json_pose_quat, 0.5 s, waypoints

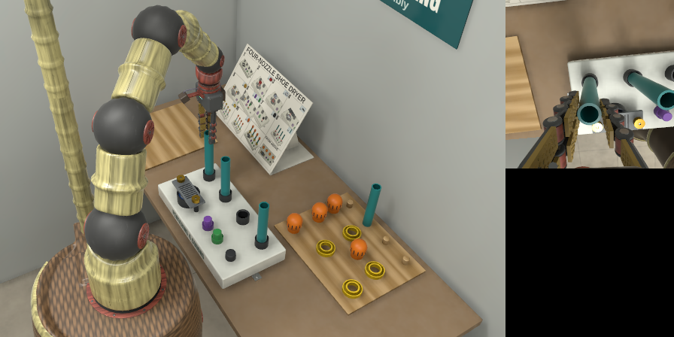R 369 526 987, -1 0 -100, 17 -98 0, 28. Base. Camera 27 -809 2144, 25 68 -69, 95 -31 4
{"arm": {"position": [0.369, 0.526, 0.987], "rotation": [0.001, -0.996, -0.087, 0.007], "gripper": 0.028}, "base": [0.000, 0.000, 0.000]}

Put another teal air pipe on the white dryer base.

{"arm": {"position": [0.369, 0.526, 0.975], "rotation": [0.001, -0.996, -0.087, 0.006], "gripper": 0.025}}
